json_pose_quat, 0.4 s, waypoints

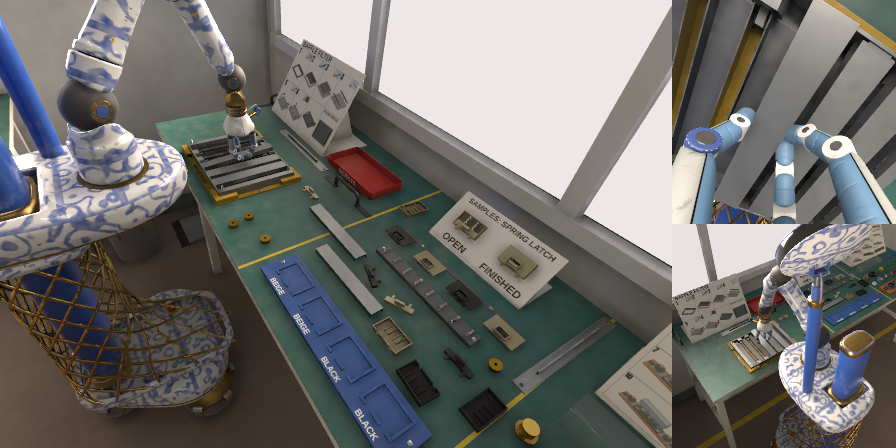R 418 86 40, 4 5 -100, -2 -100 -5, 22, tips 0 -40 153, 7 5 147, -7 5 147. Base. Camera 80 -937 677, 44 62 -66, 84 -53 6
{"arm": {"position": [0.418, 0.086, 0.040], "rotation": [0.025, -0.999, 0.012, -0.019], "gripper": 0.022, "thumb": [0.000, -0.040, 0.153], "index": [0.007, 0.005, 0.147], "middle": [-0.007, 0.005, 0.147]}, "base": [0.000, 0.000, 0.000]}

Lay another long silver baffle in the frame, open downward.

{"arm": {"position": [0.417, 0.087, 0.038], "rotation": [0.014, -1.000, 0.012, -0.015], "gripper": 0.008, "thumb": [0.000, -0.026, 0.151], "index": [0.006, -0.005, 0.145], "middle": [-0.006, -0.003, 0.144]}}
